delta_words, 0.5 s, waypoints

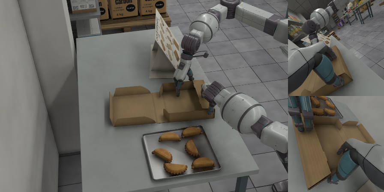R 172 1161 1622, 14 98 14, -70 20 -69, 66, tips 22 -2 153, 21 116 155, 9 54 93. L 270 1124 1431, -6 97 25, 4 26 -97, 86, tips 23 -4 153, 29 -110 155, 7 -110 154. Base. Camera 1195, -3 60 80, 100 5 0

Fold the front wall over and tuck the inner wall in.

R right 1 down 12 tipaway 2 tipright 2 open 4t502502500i503510499m500500500 L left 4 near 6 tipnear 8 ccw 2 tipright 2 open 1t498499500i500499500m499500500 B500500500
